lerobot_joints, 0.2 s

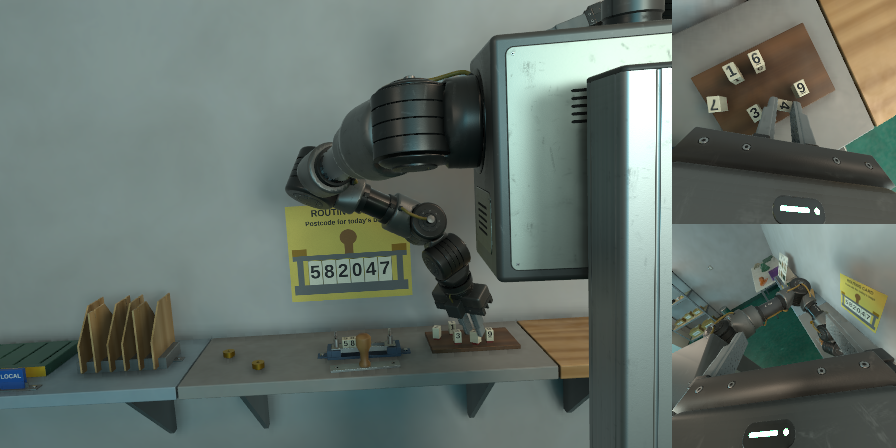R joints 143 37 -107 138 -2 -2 -38, 320 37 589, 7 95 -29, 98 -13 -18, 110. L joints 79 32 -115 109 -35 -35 -63, 523 137 46, 41 -29 -86, -57 -82 0, 19. Torso joints 838. Base. Camera -656 280 451, 98 12 -13, 11 -99 -7
{"right_j1.pos": 142.6, "right_j2.pos": 36.7, "right_j3.pos": -107.4, "right_j4.pos": 138.2, "right_j5.pos": -1.5, "right_j6.pos": -1.9, "right_j7.pos": -37.6, "right_grip.pos": 100, "left_j1.pos": 79.4, "left_j2.pos": 32.2, "left_j3.pos": -114.9, "left_j4.pos": 109.4, "left_j5.pos": -35.5, "left_j6.pos": -35.4, "left_j7.pos": -63.3, "left_grip.pos": 18, "t1.pos": 838.1, "forward.pos": 0.0, "left.pos": 0.0, "turn_left.pos": 0.0}

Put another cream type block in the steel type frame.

{"right_j1.pos": 142.6, "right_j2.pos": 36.7, "right_j3.pos": -107.4, "right_j4.pos": 138.2, "right_j5.pos": -1.5, "right_j6.pos": -1.9, "right_j7.pos": -37.6, "right_grip.pos": 100, "left_j1.pos": 79.6, "left_j2.pos": 32.4, "left_j3.pos": -114.8, "left_j4.pos": 109.6, "left_j5.pos": -35.8, "left_j6.pos": -35.3, "left_j7.pos": -63.0, "left_grip.pos": 12, "t1.pos": 838.1, "forward.pos": 0.0, "left.pos": 0.0, "turn_left.pos": 0.0}
